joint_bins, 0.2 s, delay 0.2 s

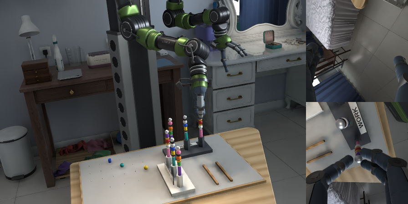R joints -9 19 66 -33 -61 -121, 629 -190 170, 0 0 -100, -77 64 0, 11, tips 0 -15 145, 12 14 146, -12 13 147. L joints 0 -18 119 -2 -100 -3, 438 224 246, 66 0 -76, -75 6 -65, 126, tips 0 75 145, 12 -74 147, -12 -74 147. Torso joints 820. Base. Camera 1452 -957 670, -77 52 -37, 59 81 -9

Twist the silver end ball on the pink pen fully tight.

128 128 128 128 128 128 0 128 129 128 128 126 128 128 126 128 128 128 128 128 128 128 255 128 128 128 128 128 128 128 128 128 128 128 128 128
